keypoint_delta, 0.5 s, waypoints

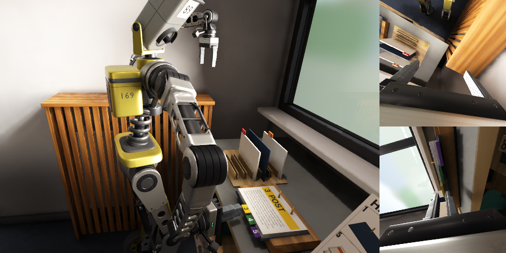R 177 535 553, 92 1 39, -1 100 -1, 15. L 93 123 1131, 0 100 0, -42 0 91, 110. Base. Camera 590, 1 39 92, 100 -4 0

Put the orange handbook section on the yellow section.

R531413551512555478486577473 L500500500 B500500500
